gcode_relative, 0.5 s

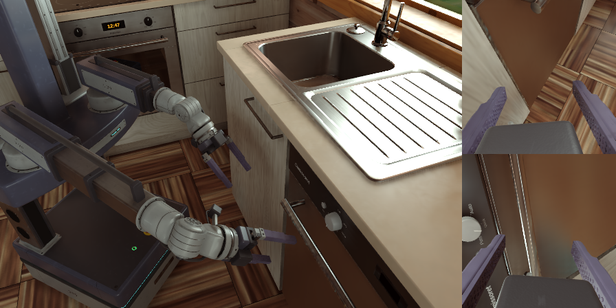R 832 -166 736, 56 60 -57, -55 -25 -80, 80. L 623 54 709, 71 -14 -69, -20 -98 0, 80. Camera 1005 -669 1437, -38 69 -62, 89 45 -5

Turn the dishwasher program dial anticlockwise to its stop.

T1 G91 G1 X-0.3 Y0.1 Z-49.6
T2 G91 G1 X-0.6 Y-0.3 Z-50.1
